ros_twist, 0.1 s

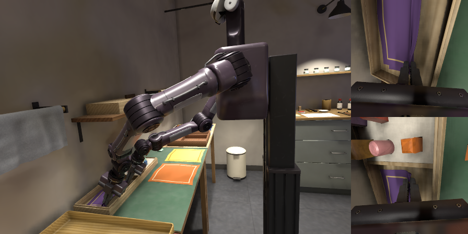R 621 0 31, 48 0 -87, -87 0 -48, 3. L 621 198 31, 48 0 -88, -88 0 -48, 3. Base. Camera 80 884 519, 27 -95 -17, -96 -26 -7

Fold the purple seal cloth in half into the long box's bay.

right_twist: {linear: {x: 0.000, y: 0.000, z: 0.000}, angular: {x: 0.00, y: 0.00, z: 0.00}}
right_gripper: {position: 0.004}
left_twist: {linear: {x: -0.004, y: -0.003, z: -0.007}, angular: {x: -0.03, y: 0.02, z: 0.00}}
left_gripper: {position: 0.004}
cmd_vel: {linear: {x: 0.000, y: 0.000}, angular: {z: 0.00}}
